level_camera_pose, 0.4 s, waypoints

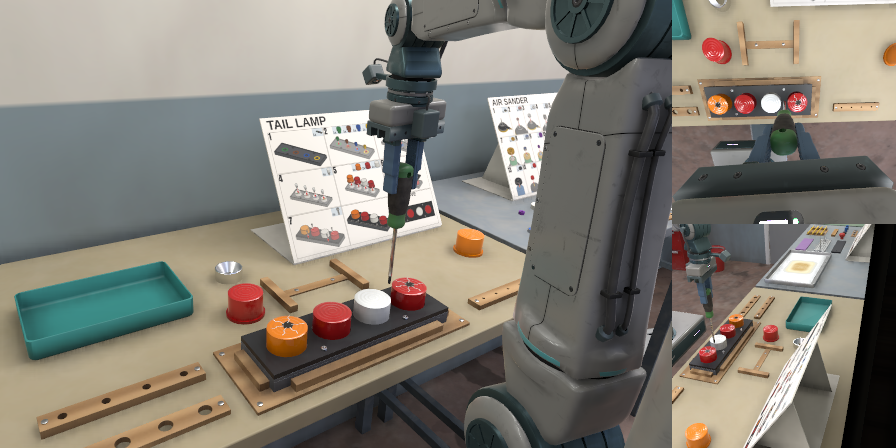R 111 241 729, 1 100 1, 78 -1 62, 31. Base. Camera 1351, 2 40 92, 100 -6 0
R528560432501600501578499562031 B500500500

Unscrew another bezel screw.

R530560429501600500598499478000
